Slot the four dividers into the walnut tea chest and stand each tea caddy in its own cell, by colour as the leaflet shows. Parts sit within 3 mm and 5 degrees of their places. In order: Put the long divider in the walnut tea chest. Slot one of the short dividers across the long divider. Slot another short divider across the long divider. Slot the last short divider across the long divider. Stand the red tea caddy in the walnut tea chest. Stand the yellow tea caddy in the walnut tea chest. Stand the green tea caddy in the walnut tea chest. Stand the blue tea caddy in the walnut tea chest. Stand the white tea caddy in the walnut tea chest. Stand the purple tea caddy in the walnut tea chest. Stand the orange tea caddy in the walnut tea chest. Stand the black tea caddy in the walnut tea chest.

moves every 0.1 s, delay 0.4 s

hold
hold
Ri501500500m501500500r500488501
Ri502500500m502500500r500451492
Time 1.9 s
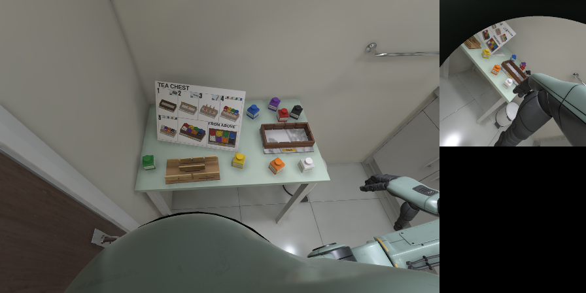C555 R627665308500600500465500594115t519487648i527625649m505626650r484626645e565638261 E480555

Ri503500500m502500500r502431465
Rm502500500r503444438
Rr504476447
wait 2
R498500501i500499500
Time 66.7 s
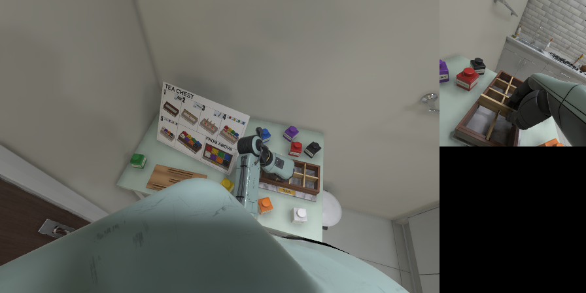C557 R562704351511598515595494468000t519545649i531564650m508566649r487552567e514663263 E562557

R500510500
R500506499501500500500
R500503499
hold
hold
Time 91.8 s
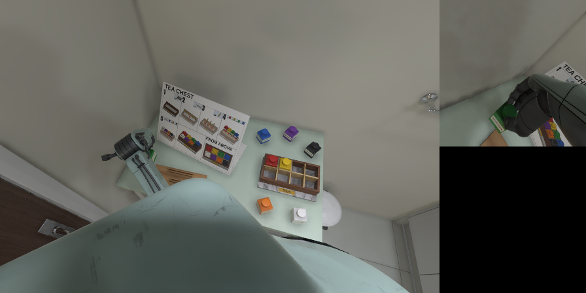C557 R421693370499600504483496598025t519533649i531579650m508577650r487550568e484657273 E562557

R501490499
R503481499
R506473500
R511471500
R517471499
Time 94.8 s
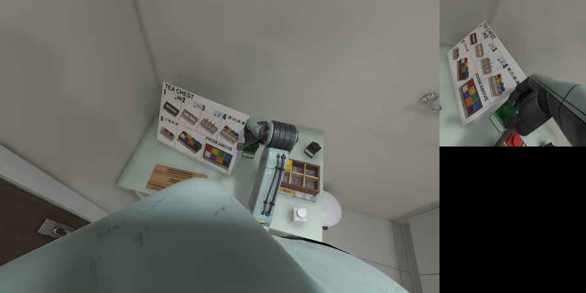C557 R535668363498600503489497599025t520533649i531579650m508576650r487552567e522662266 E562557

R552503496500501499500
R551508497
R548516497500501499500
R543523497500502499500
R529527497
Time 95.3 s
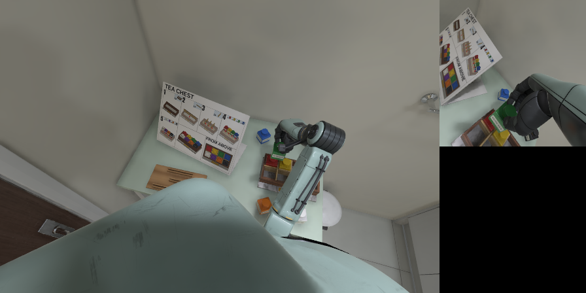C557 R561668361498600502491497600025t520533649i531579650m508576650r487552567e531660270 E562557

R515527498
R505519499
R500509500
hold
hold
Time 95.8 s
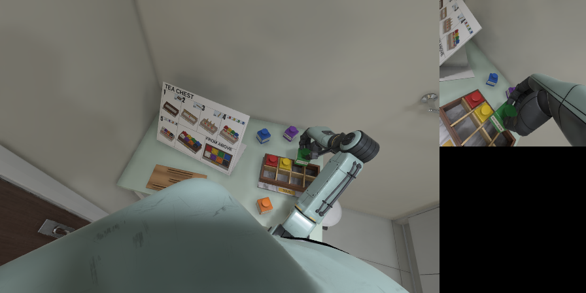C557 R585678359498600502493498600025t520533649i531578650m508576650r487552567e540657270 E562557

hold
R500508500500500501500
R501516501
R501520501
R501521500
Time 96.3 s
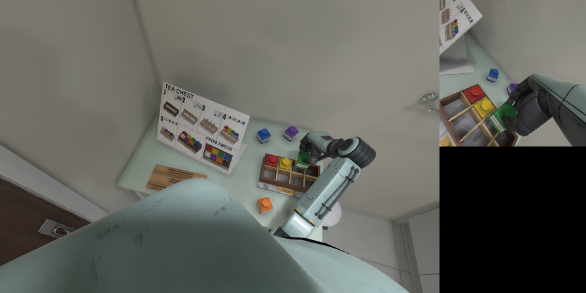C557 R586683359499600502493497600025t520533649i531578650m508576650r487552567e539658269 E562557

R500522499500500500500
R500523499
R500522500
R500520500
R500512500
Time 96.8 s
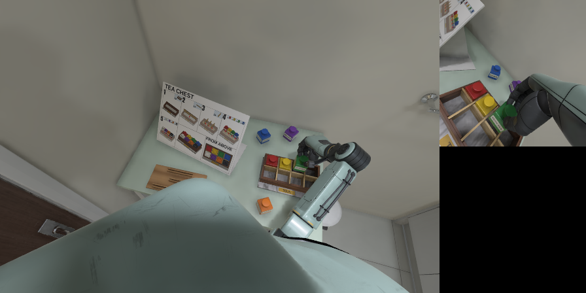C557 R587692360498600502493498600025t520533649i531578650m508576650r487552567e539658268 E562557

R500505500t500510498m500496499
hold
hold
hold
R500501500t501507498i499496499m500497499
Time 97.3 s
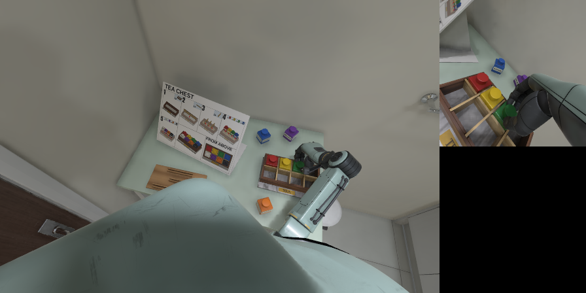C557 R587703359497600502493498600025t520533649i531578650m508576650r487552567e537659266 E562557

Rt500502500i500499500m500499500
Rt500499500i500501500m500501500
hold
Rt500499500i500501500m500501500
Ri500501500m500501500
Rt500497500i500503500m500503500
Rt500494500i500506500m500508500r500498503
Rt500496500i500504500m500506500r500497507
Rr500497508
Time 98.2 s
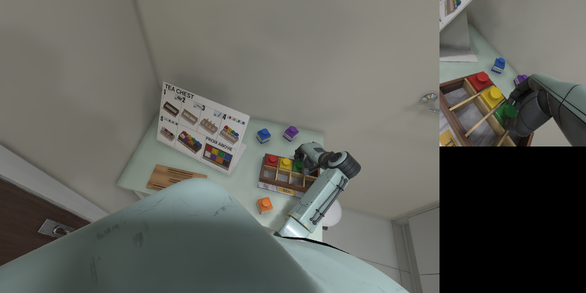C557 R587703359498600502493498600029t519531649i531580650m508578650r487552567e537659266 E562557

R500495500r500499507
R500486500r500500505
R496479506500498500500i499500500
R488478517500494500500r500500502
R481482528500491500500
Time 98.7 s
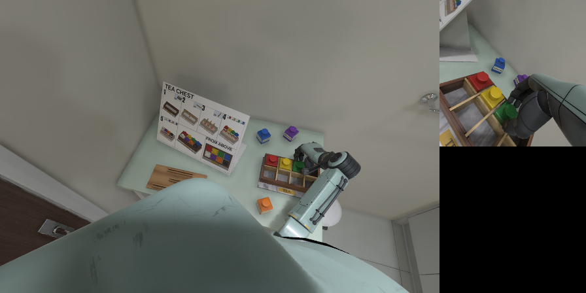C557 R587703359498600502493498600039t519527649i531585650m509585650r487549575e537659266 E562557

R477491534500490500500
R475497538501489500500
R473501540501488500500
R472503541501487499500
R471504541501487499500
